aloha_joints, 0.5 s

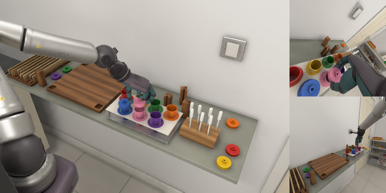R joints -42 41 -85 116 33 31 18, 435 -233 137, 0 -1 -100, 31 -95 1, 45, tips 15 14 124, 24 74 125, 7 73 125, -10 42 56, -22 42 51. Torso joints 696. Base. Camera -289 -422 762, 76 18 -63, 23 -97 -1
[-0.740, 0.712, -1.480, 2.019, 0.573, 0.543, 0.322, 0.47, 0.015, 0.014, 0.124, 0.024, 0.074, 0.125, 0.007, 0.073, 0.125, -0.010, 0.042, 0.056, -0.022, 0.042, 0.051, 0.696, 0.000, 0.000, 0.000]

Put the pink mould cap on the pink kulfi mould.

[-0.741, 0.718, -1.462, 2.036, 0.580, 0.524, 0.327, 0.31, 0.016, 0.023, 0.124, 0.023, 0.069, 0.125, 0.006, 0.068, 0.124, -0.011, 0.042, 0.056, -0.021, 0.042, 0.051, 0.696, 0.000, 0.000, 0.000]
